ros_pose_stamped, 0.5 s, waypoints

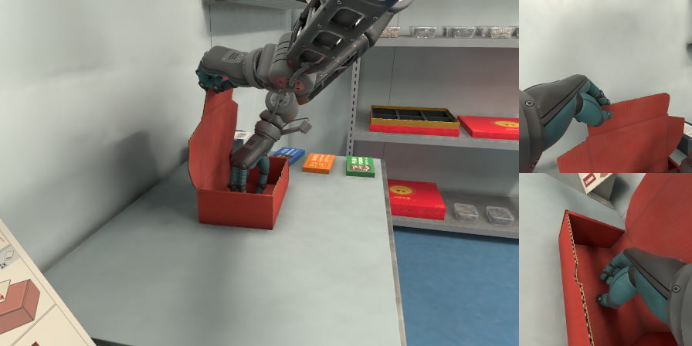R 169 -5 876, 1 1 -100, 60 80 1, 28, tips 15 25 124, 24 69 126, 6 67 126, -10 40 66. L 218 69 1129, 50 -55 -67, -82 -3 -58, 0, tips 19 -45 122, 24 -57 127, 6 -53 125, -10 -42 57. Base. Camera -63 823 1254, 23 -91 -35, -97 -25 0
right_pose: {position: {x: 0.1695, y: -0.0053, z: 0.8758}, orientation: {x: 0.315, y: 0.949, z: 0.005, w: 0.004}}
right_gripper: {position: 0.0281}
right_thumb: {thumb_x: 0.0153, thumb_y: 0.0248, thumb_z: 0.1243}
right_index: {index_x: 0.0241, index_y: 0.0685, index_z: 0.1259}
right_middle: {middle_x: 0.0063, middle_y: 0.0673, middle_z: 0.1256}
right_ring: {ring_x: -0.0102, ring_y: 0.0404, ring_z: 0.0657}
left_pose: {position: {x: 0.2182, y: 0.0695, z: 1.1290}, orientation: {x: -0.593, y: 0.695, z: -0.406, w: 0.011}}
left_gripper: {position: 0.0000}
left_thumb: {thumb_x: 0.0187, thumb_y: -0.0449, thumb_z: 0.1224}
left_index: {index_x: 0.0239, index_y: -0.0571, index_z: 0.1265}
left_middle: {middle_x: 0.0060, middle_y: -0.0532, middle_z: 0.1251}
left_ring: {ring_x: -0.0099, ring_y: -0.0415, ring_z: 0.0570}
base: {forward: 0.0000, left: 0.0000, turn_left: 0.000}

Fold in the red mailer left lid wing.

right_pose: {position: {x: 0.1634, y: -0.0109, z: 0.8663}, orientation: {x: 0.311, y: 0.950, z: 0.002, w: 0.004}}
right_gripper: {position: 0.0375}
right_thumb: {thumb_x: 0.0118, thumb_y: 0.0150, thumb_z: 0.1257}
right_index: {index_x: 0.0231, index_y: 0.0665, index_z: 0.1259}
right_middle: {middle_x: 0.0057, middle_y: 0.0673, middle_z: 0.1256}
right_ring: {ring_x: -0.0102, ring_y: 0.0404, ring_z: 0.0658}
left_pose: {position: {x: 0.2012, y: 0.0677, z: 1.0919}, orientation: {x: -0.480, y: 0.683, z: -0.524, w: 0.170}}
left_thumb: {thumb_x: 0.0204, thumb_y: -0.0776, thumb_z: 0.1021}
left_index: {index_x: 0.0187, index_y: -0.0332, index_z: 0.1151}
left_middle: {middle_x: 0.0049, middle_y: -0.0341, middle_z: 0.1130}
left_ring: {ring_x: -0.0099, ring_y: -0.0430, ring_z: 0.0557}
